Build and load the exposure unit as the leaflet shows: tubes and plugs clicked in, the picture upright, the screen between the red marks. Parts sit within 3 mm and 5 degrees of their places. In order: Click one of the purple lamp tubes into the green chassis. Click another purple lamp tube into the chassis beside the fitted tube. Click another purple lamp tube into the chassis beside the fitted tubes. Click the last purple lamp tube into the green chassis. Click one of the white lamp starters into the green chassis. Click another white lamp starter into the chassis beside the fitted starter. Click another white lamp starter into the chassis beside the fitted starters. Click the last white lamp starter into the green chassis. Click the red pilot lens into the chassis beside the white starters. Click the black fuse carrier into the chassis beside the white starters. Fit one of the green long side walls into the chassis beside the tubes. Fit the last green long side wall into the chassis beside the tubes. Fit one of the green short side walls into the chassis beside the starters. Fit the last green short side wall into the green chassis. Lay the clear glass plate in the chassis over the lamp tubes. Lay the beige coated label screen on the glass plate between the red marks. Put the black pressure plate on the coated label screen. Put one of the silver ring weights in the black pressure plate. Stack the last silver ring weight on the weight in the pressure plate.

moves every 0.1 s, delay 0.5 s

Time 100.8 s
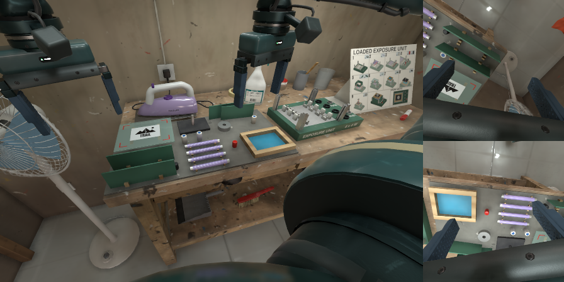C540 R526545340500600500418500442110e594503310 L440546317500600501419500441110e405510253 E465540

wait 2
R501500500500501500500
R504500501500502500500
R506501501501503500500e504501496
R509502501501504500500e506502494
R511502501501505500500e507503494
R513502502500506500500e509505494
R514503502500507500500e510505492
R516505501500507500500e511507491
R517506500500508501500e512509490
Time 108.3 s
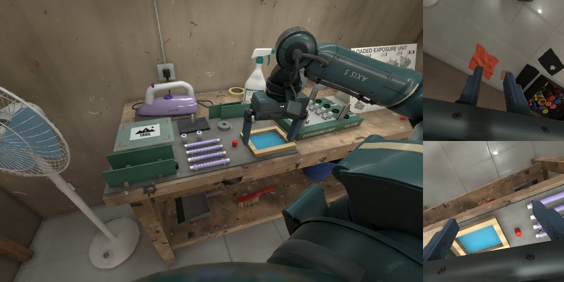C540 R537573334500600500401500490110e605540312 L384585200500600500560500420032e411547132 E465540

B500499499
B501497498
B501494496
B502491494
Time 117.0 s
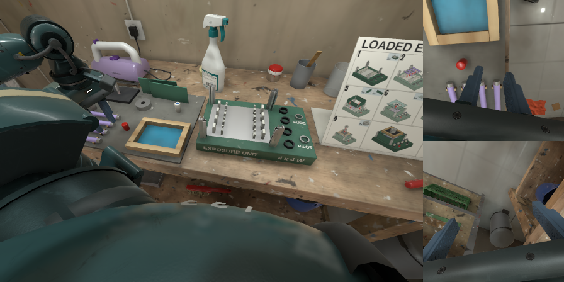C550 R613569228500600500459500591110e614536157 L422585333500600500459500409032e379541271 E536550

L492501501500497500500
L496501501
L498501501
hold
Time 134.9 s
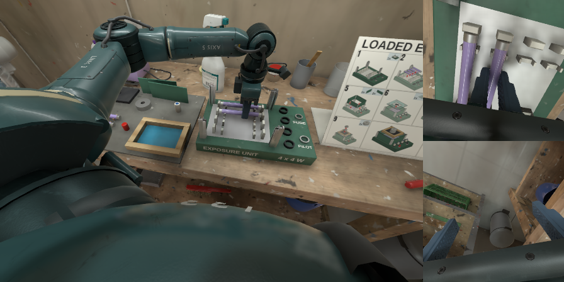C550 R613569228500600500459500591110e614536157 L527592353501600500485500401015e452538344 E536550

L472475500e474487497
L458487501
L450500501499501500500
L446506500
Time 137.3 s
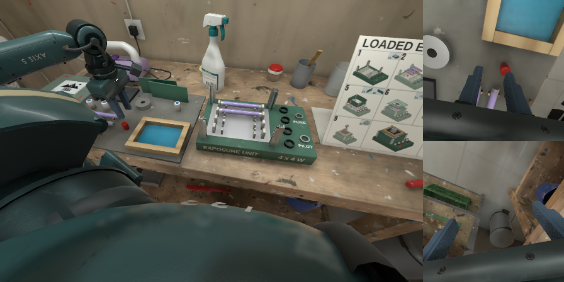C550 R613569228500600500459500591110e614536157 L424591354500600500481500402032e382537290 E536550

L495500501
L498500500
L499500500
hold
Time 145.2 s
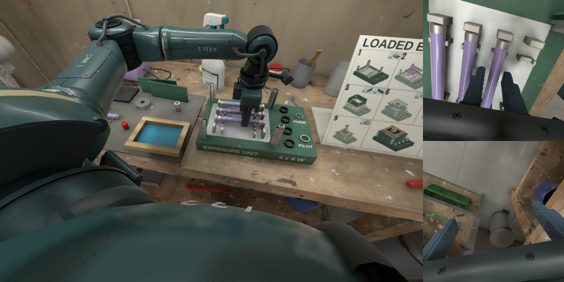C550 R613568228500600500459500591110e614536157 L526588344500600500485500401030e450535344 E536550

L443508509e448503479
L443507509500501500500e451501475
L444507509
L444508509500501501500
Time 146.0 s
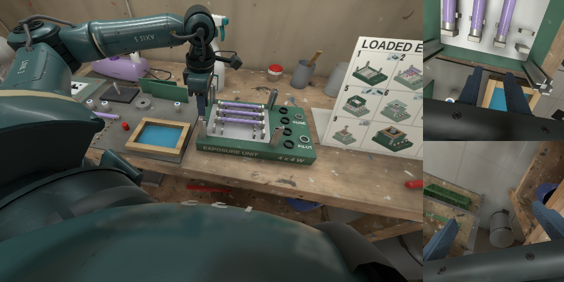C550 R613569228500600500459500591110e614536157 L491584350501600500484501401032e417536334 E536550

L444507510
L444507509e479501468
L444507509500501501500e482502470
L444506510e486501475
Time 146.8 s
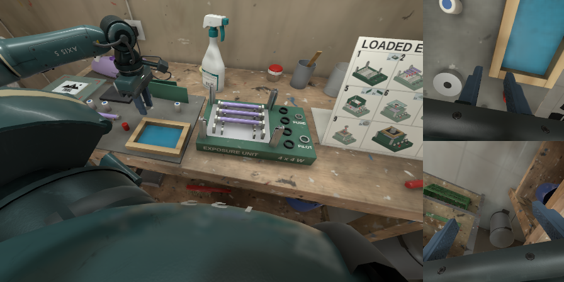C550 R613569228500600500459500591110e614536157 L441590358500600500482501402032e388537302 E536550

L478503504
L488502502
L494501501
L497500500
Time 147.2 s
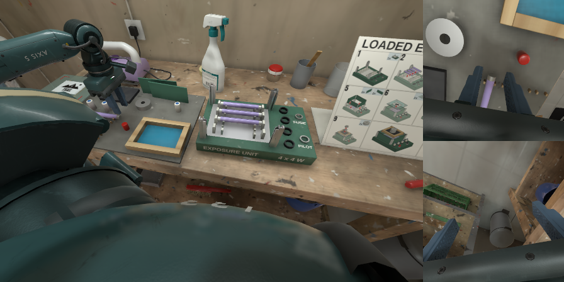C550 R613569228500600500459500591110e614536157 L419593362500600500481500402032e384537294 E536550

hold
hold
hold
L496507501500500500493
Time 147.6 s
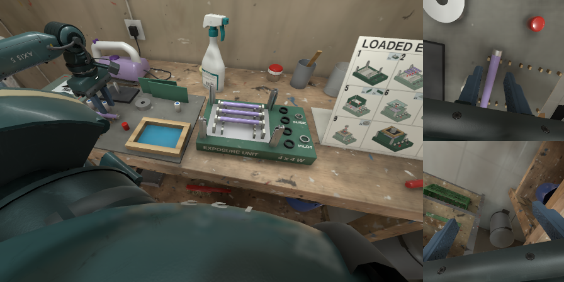C550 R613569228500600500459500591110e614536157 L411594363500600500480501402032e383537292 E536550

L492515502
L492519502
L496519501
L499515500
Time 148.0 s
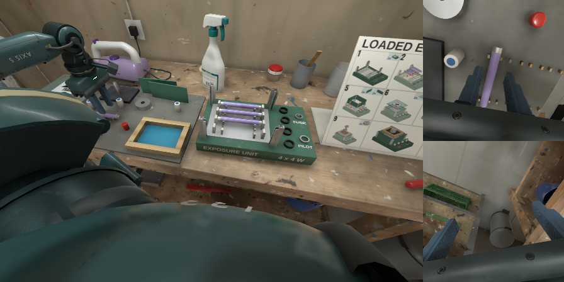C550 R613569228500600500459500591110e614536157 L410594363500600501480501402032e383537292 E536550

L500511500
L500506500
hold
hold
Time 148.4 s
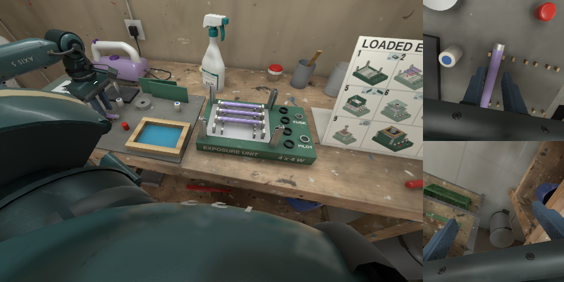C550 R613569228500600500459500591110e614536157 L408600364500600500480500402025e383537292 E536550

L500500500500500500475
hold
hold
hold
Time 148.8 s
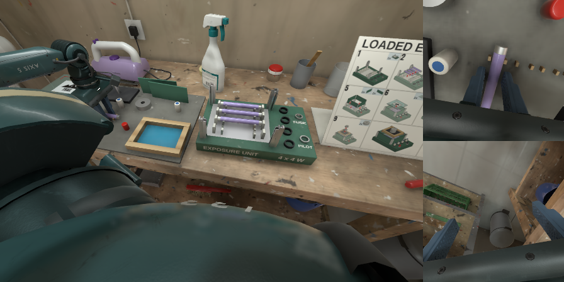C550 R613569228500600500459500591110e614536157 L408604364500600500480500402025e383537293 E536550

hold
hold
L501488500
L504475499e498502497
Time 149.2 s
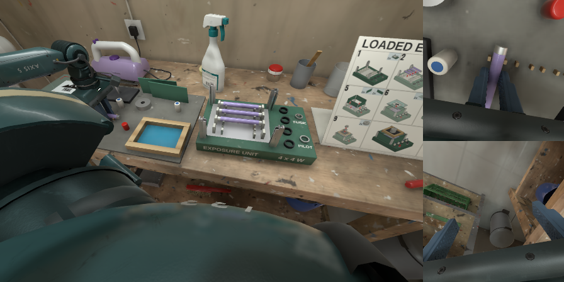C550 R613569228500600500459500591110e614536157 L407604364500600501480501402015e383537293 E536550

L514463496e499503498
L525459494e500503502
L537465492500499500500
L546475489
L552483487
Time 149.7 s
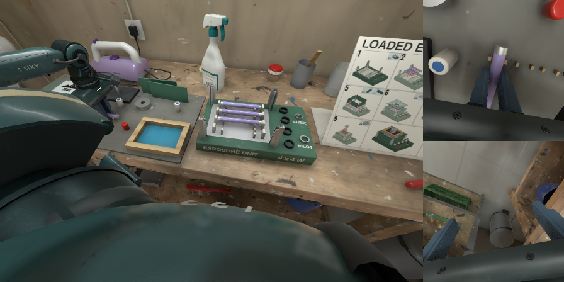C550 R613569228500600500459500591110e614536157 L408601364500600500480500402014e383537292 E536550

L554487486
L555489487500499500500
L554490487
L553490487
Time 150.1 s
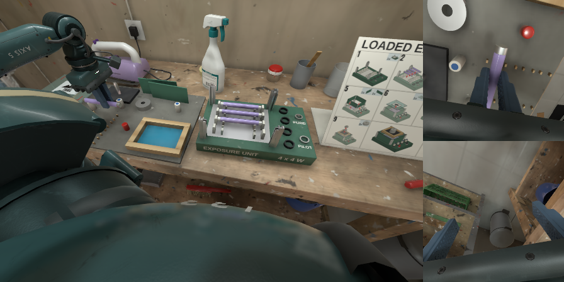C550 R613569228500600500459500591110e614536157 L417587361500600501481501402014e384538293 E536550

L554489486
L554489487499499499500
L554489487
L553489487
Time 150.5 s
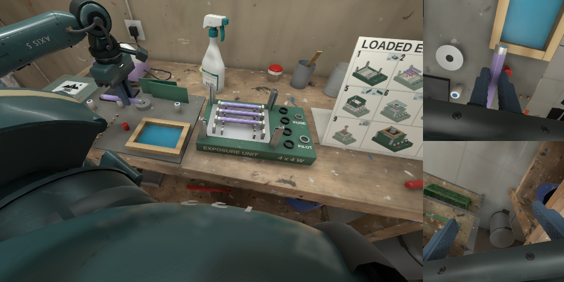C550 R613569228500600500459500591110e614536157 L442580355500600501482501402014e389537305 E536550

L554489487e538494534
L554489486500499500500e542491533
L554488487
L554489487
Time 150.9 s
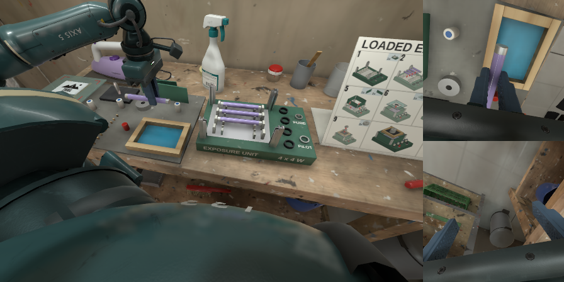C550 R613569228500600500459500591110e614536157 L464576350500600500483500402014e399536319 E536550

L554489487
L554492487500499499500
L553497487
L550511488
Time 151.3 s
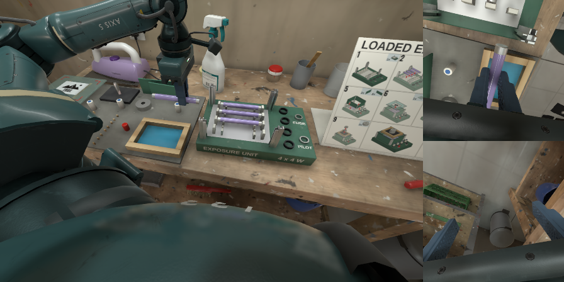C550 R613569228500600500459500591110e614536157 L484572345500600500483500401014e412534330 E536550

L544525489e541504507
L530536492
L517539496
L506533499
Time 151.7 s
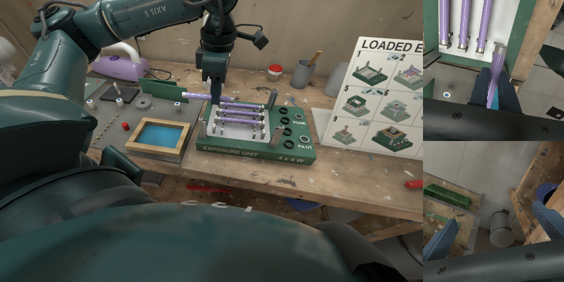C550 R613569228500600500459500591110e614536157 L506568339500600500484500401014e433531341 E536550

L502522500
L500512500
L500507499
hold
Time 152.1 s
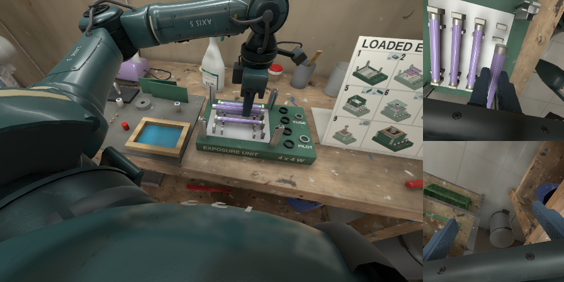C550 R613569228500600500459500591110e614536157 L525578334500600500484500401014e451534344 E536550

hold
hold
L499504501
L499508501
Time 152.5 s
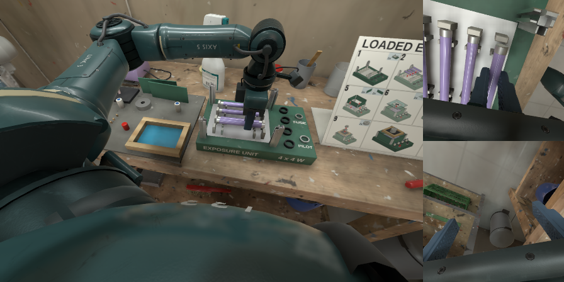C550 R613569228500600500459500591110e614536157 L526586334501600500484500401014e451537344 E536550

L499511500
L500510500
L500512500
L500514500
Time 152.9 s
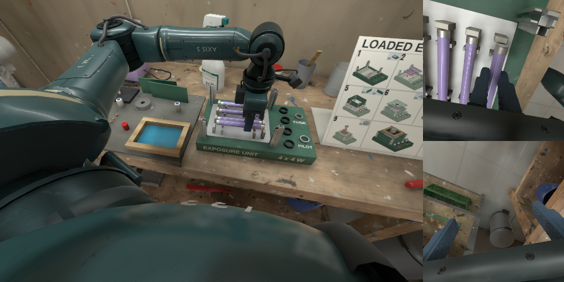C550 R613569228500600500459500591110e614536157 L526587334501600500484500401014e451537344 E536550

L500514500
L500517500
hold
hold
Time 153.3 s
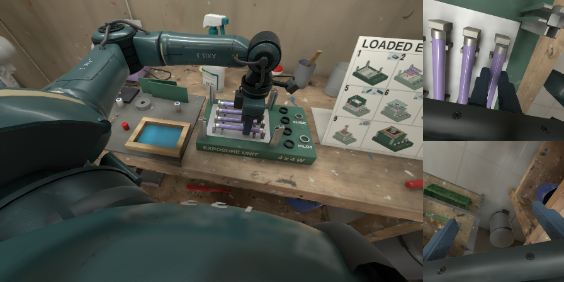C550 R613569228500600500459500591110e614536157 L526591334501600500484500401014e451539344 E536550

L499511500
L499504500
L500500500500500501500
L500497500
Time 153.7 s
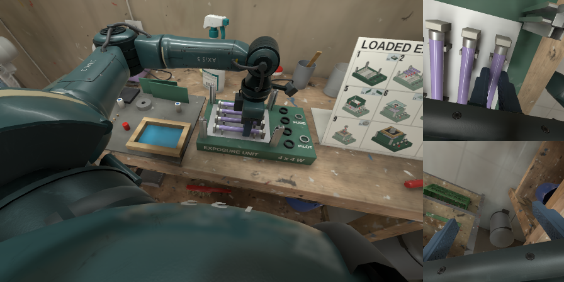C550 R613569228500600500459500591110e614536157 L526593335501600501485501401015e451540345 E536550

L500496500
hold
hold
L500498500500500501511
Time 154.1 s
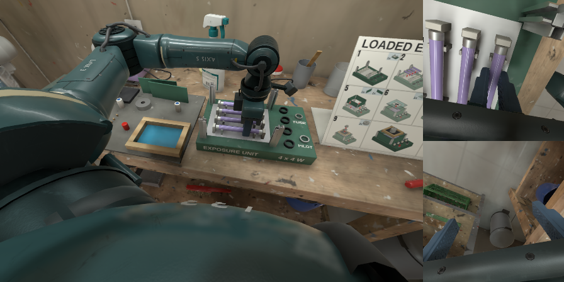C550 R613569228500600500459500591110e614536157 L526592334501600500485501401014e450540344 E536550

L500500500
hold
L500500500
L500489500
L499475500
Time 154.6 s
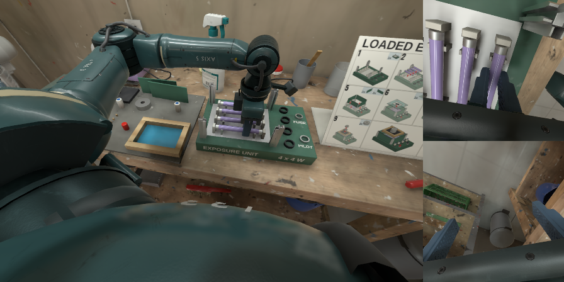C550 R613569228500600500459500591110e614536157 L526592334501600500485501401015e450540344 E536550

L495460501
L488453503500500500512e491476498
Re500499500 L475456508500501500500
L462467512500503500500
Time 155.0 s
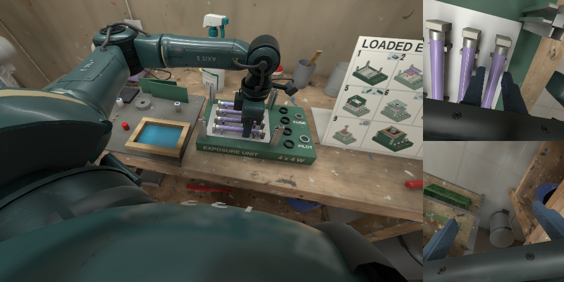C550 R613569228500600500459500591110e614536157 L526592334500600500485500401025e451540344 E536550

L452483515499504500500
L447499516499503500500
L445507516500503501500
L446510516500503501500
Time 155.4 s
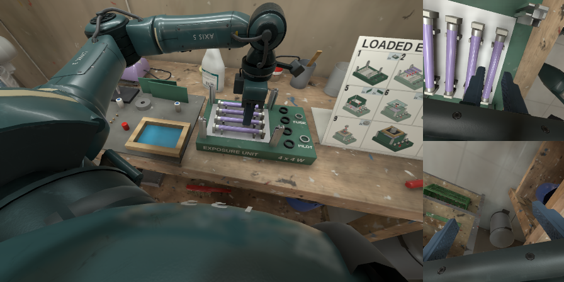C550 R613569228500600500459500591110e614536157 L523577335501600501484501401030e449533344 E536550

L446511516500504500500
L446511516500504500500
L446510516500503501500
L447510516500503501500
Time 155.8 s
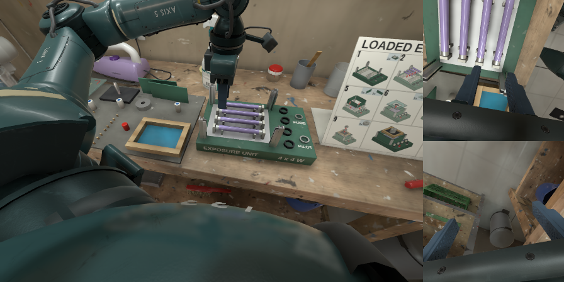C550 R613569228500600500459500591110e614536157 L505569341501600500480500402037e431531340 E536550

L446511517500503500500
L446511517500504500500
L446511516500504501500
L446511516500504501500
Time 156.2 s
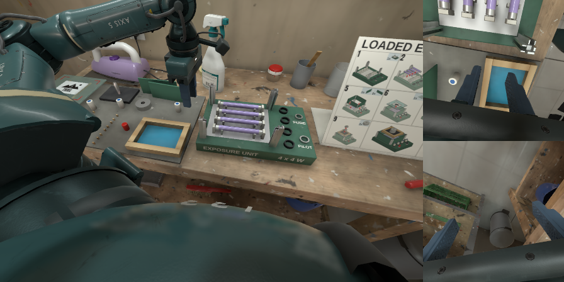C550 R613569228500600500459500591110e614536157 L483574347501600500475501403037e410535329 E536550

L446510516500503500500
L446510516500503500500e485502476
L447510516500503500500e488502480
L447511517500504501500e492501485
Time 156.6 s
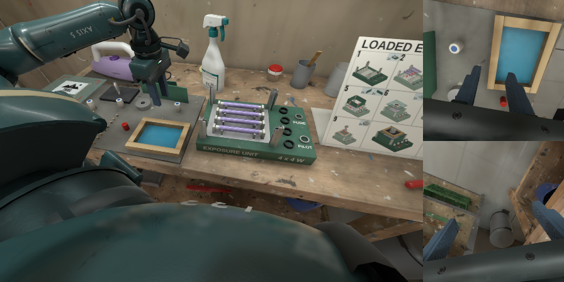C550 R613569228500600500459500591110e614536157 L457578355501600500470500405037e394537312 E536550

L446511517501504501500e493500487
L446511516500504501500e495501490
L446510516500503500500e497501494
L447510516500503500500
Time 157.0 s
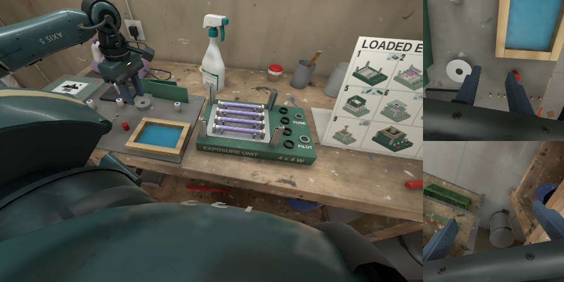C550 R613569228500600500459500591110e614536157 L438582361501600500466500406037e388536304 E536550

L450510515501503500500
L456509514501503501500
L468506510500503501500
L480504507
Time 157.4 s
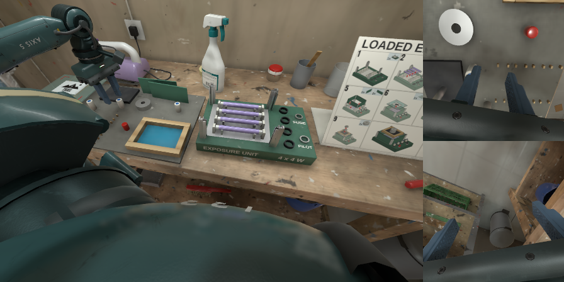C550 R613569228500600500459500591110e614536157 L413587368500600500461500408037e385537298 E536550

L489502504
L494501502
hold
L500500501
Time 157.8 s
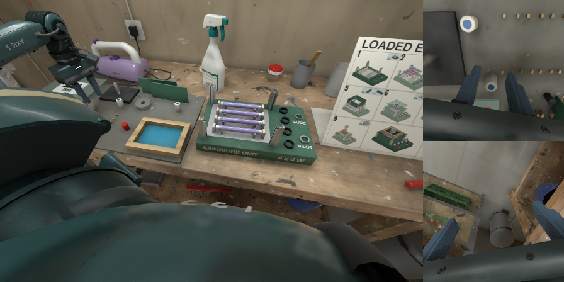C550 R613569228500600500459500591110e614536157 L394591374501600500458500409037e386537299 E536550

hold
hold
L500507500501500500496
L500513500
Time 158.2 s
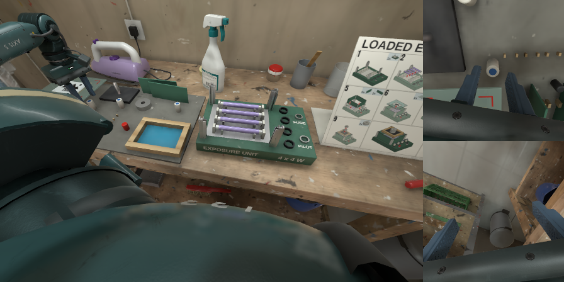C550 R613569228500600500459500591110e614536157 L388592376500600500456500410037e387536300 E536550

L500517500
L501516501
L500514500
L500510500
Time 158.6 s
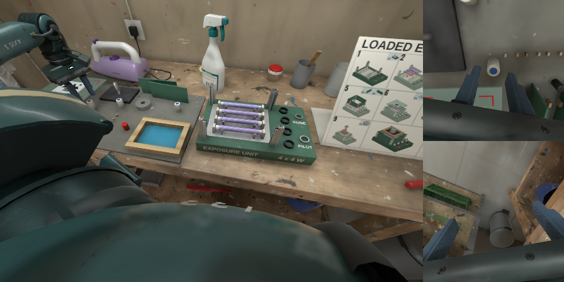C550 R613569228500600500459500591110e614536157 L388592376500600500456500410037e387536300 E536550

hold
L500502500
hold
L500500500500500500467
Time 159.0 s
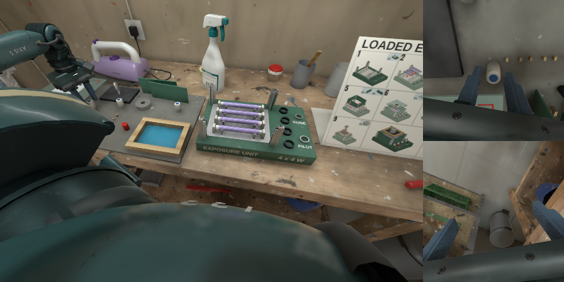C550 R613569228500600500459500591110e614536157 L388599376500600501456501410033e387536301 E536550

hold
hold
hold
hold
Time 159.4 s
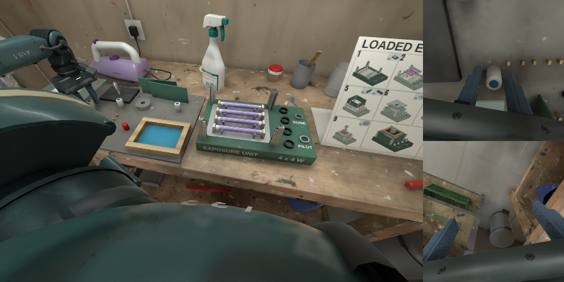C550 R613569228500600500459500591110e614536157 L388601376500600501456501410033e387536301 E536550

hold
hold
hold
L503488499
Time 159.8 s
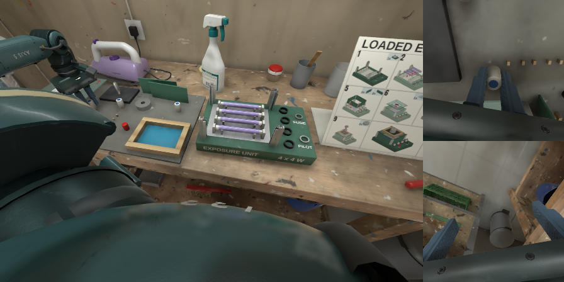C550 R613569228500600500459500591110e614536157 L388601376500600501456501410020e387536301 E536550

L508477499e498502497
L522473498500499500500e498503498
L538476497500498500500
L549481497500498500500
L554486496499497499500
L555488496499497499500
L555489495500497500500
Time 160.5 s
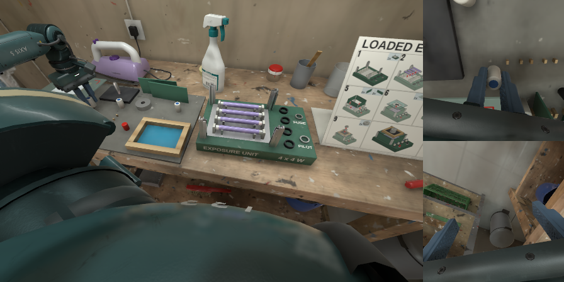C550 R613569228500600500459500591110e614536157 L390596376500600501456501410019e386536300 E536550

L555489495500498500500
L555489496500498499500
L555489496500497499500
L555488496500497500500
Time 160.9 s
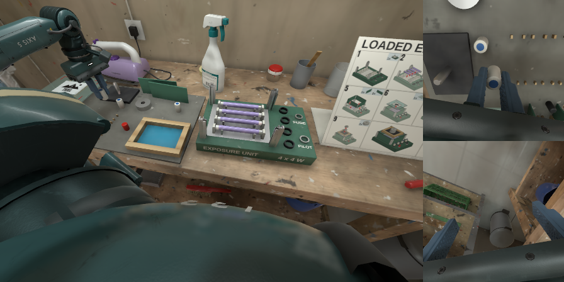C550 R613569228500600500459500591110e614536157 L411587374500600501460501409019e388537303 E536550

L555488496500497500500
L555489496500497500500
L555489495500497500500
Re500500501 L555489495e529496528
